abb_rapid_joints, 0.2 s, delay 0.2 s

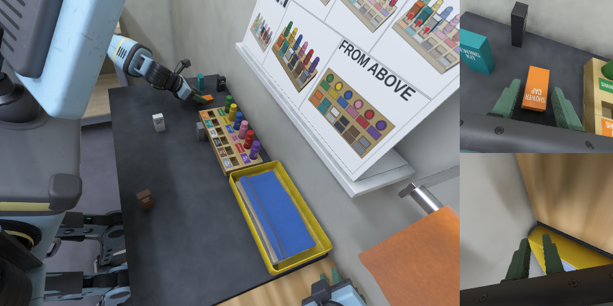R joints 117 69 -90 86 -64 37 -100, 656 -385 866, 62 49 -61, -71 0 -71, 20. L joints 122 75 -104 124 -148 55 78, 568 368 829, 76 6 -65, 10 -99 2, 48. Torso joints 312. Base. Camera 348 -407 1440, 29 58 -77, 93 -35 9
T_ROB_R: MoveAbsJ [116.6,68.7,-90.0,86.1,-63.6,36.9,-100.4], vmax, fine, tool0;
T_ROB_R: g_MoveTo 19.6;
T_ROB_L: MoveAbsJ [121.6,74.7,-103.7,123.8,-148.3,55.5,77.6], vmax, fine, tool0;
T_ROB_L: g_MoveTo 47.9;
Set_torso [311.7];
Set_base [0.0,0.0,0.0];

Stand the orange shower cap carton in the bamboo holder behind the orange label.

T_ROB_R: MoveAbsJ [117.0,68.8,-89.9,86.2,-63.8,37.1,-100.2], vmax, fine, tool0;
T_ROB_L: MoveAbsJ [123.7,74.2,-107.2,123.3,-149.1,54.6,79.0], vmax, fine, tool0;
Set_torso [309.5];
Set_base [0.0,0.2,0.0];
